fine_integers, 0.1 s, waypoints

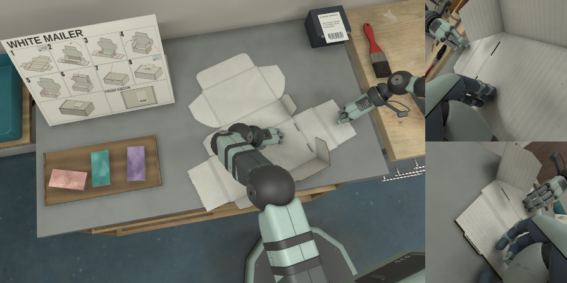R 501 -246 -1, 9 14 -99, -7 99 14, 19, tips 14 17 89, 14 60 91, 5 36 62, -8 34 55. L 522 35 13, 2 -3 -100, 8 100 -3, 81, tips 14 8 103, 18 -89 104, 3 -89 105, -11 -90 102. Base. Camera 307 310 1006, 29 -12 -95, -40 -92 -1
50077,-24642,-68,-923,30395,2145,1855,1433,1702,8914,1392,5995,9111,514,3639,6238,-838,3377,5539,52163,3488,1311,1209,31163,-446,8060,1354,847,10261,1771,-8906,10425,331,-8915,10533,-1057,-9011,10210,0,0,0

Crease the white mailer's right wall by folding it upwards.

50557,-23555,-344,-864,30452,2190,1974,1600,1533,9015,1366,6007,9113,515,3637,6297,-838,3373,5607,52026,3590,-131,1151,31287,-435,8045,1094,474,10324,1774,-8900,10427,144,-9301,10555,-1054,-9013,10209,-20,-18,2
